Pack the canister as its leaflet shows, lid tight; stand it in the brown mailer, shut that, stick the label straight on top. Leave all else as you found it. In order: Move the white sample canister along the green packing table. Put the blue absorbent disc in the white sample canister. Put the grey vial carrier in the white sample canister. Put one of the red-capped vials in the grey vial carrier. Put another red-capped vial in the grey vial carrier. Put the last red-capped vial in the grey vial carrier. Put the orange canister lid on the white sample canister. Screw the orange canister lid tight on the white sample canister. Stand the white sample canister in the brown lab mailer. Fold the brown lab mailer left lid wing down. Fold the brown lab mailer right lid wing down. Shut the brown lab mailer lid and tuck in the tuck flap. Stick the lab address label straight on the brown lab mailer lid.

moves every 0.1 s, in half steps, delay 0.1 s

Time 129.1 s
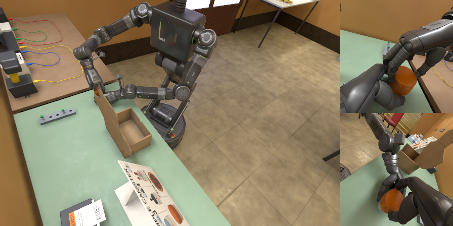C549 R419694450500600501555501417056t512511624i525581625m507583625r490540562l479539556e408654544 L420707449441559556569500573051t515485624i524420626m507419626r490457556l478459551e544678448

R502498499500604500500
R497496499498572501500t516537491i496483497m498479495r500501497l500500498
R495496498498536501500t522537492l500501498 Lt509467491i497522496m498522493
R493498499t526537492i494484497
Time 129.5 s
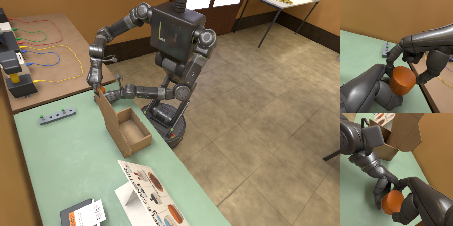C549 R421694450500600500496500400053t500513622i528578625m508583625r490540559l479539554e410658550 L420706450443559557570499571050t510483623i525418626m508417627r490457556l478459551e544677446

hold
Rt521538491i493482497r499501499l500501499 Lt511467491
Lt507481497i498512499m499513497
Rt521538490i494481497l500501499 Lt501498500i500501500m500501500
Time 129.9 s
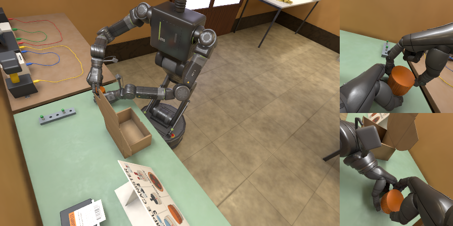C549 R420694449500600498493499400055t508512624i527580625m507583625r490541557l479540552e410658551 L420707450443559557570499571050t510483623i524419626m507417626r490457556l478459551e544677446

Rt521538490r500501499l500501499 Lt500501500i500499500m500499500
Rt511537490i495478496m500481495 Lt499501500i500497500m500497500
Rt501537491m501484496r500501499 Lt499500500i500497500m500497500
Rt494537491m502486496 Lt500500499i500497500m500497500
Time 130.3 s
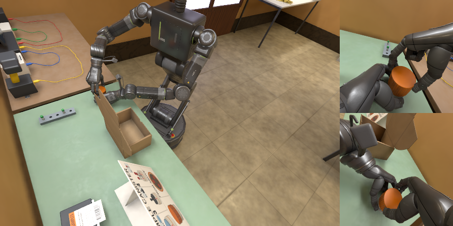C549 R419693450500600499491499400054t529512624i523582625m504579625r490542556l478542551e410658551 L421707449442559556569499572055t511487623i524418626m507416627r490457556l478459551e544678447

Rt492537491 Lt501508500i500492500m500493500r500502502l500501502
Lt503512500i500491499m499492499r500501504l501502505
Rt493537491i499478496 Lt504511501i499494500m499495499r501503505l500501504
Lt503504501i499499500m499500499r500501506
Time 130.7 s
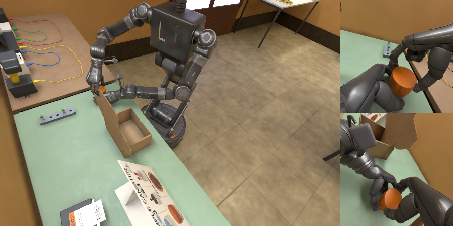C549 R419694450500600499490499400054t525512624i522583625m504580625r490543556l478542551e410658550 L420707449441559555568500573069t512494623i524411626m507410626r490459558l478460553e544678448

R503492501t494537491m503484496 L509490496t502499501l500500502
R503482501 L523478483r500499503
R502470499 L543462469t500498500r500500502
R502462499 L566450462t500499500r500500502l501500502
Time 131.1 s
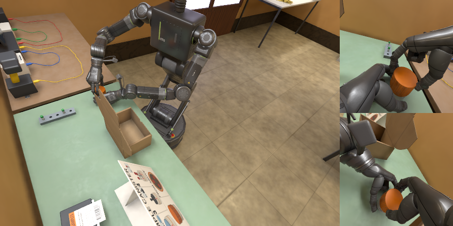C549 R419693450500600500490500400055t518512625i525582625m505581625r490543556l478542551e410658550 L422706448441559555568500573074t515498625i523410626m506409625r490460564l478460556e546678447

R507462497 L585448473
R514464493502502499500 L600456493e595502475
R524468486502506499500 L608460504497500499500l500500501e601502484
R534470478500508500500 L613462506496500497500e604498486
